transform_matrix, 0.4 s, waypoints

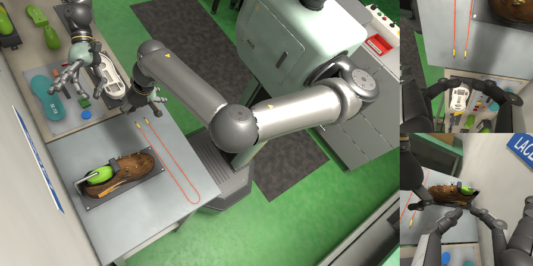R 593 -189 1060, 26 85 -46, 88 -1 47, 13, tips 0 -16 145, 23 103 129, 0 14 147, -23 103 129. L 462 -147 954, 2 -18 -98, 100 10 0, 17, tips 0 18 129, 23 -101 131, 0 -17 130, -23 -101 131. Base. Camera 713 324 1779, -41 -30 -86, -82 54 20
right matrix: -0.394 0.881 0.260 0.593 0.532 -0.012 0.847 -0.189 0.749 0.472 -0.464 1.060; gripper: 0.013; thumb: 0.000 -0.016 0.145; index: 0.023 0.103 0.129; middle: 0.000 0.014 0.147; ring: -0.023 0.103 0.129
left matrix: -0.095 0.995 0.018 0.462 0.979 0.097 -0.177 -0.147 -0.178 0.001 -0.984 0.954; gripper: 0.017; thumb: 0.000 0.018 0.129; index: 0.023 -0.101 0.131; middle: 0.000 -0.017 0.130; ring: -0.023 -0.101 0.131
base: 0.000 0.000 0.000

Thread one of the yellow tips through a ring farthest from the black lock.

right matrix: -0.394 0.881 0.260 0.594 0.532 -0.012 0.846 -0.179 0.749 0.472 -0.464 1.031; middle: 0.000 0.015 0.147
left matrix: -0.095 0.995 0.018 0.462 0.979 0.097 -0.177 -0.147 -0.178 0.001 -0.984 0.883; index: 0.023 -0.103 0.129; ring: -0.023 -0.103 0.129
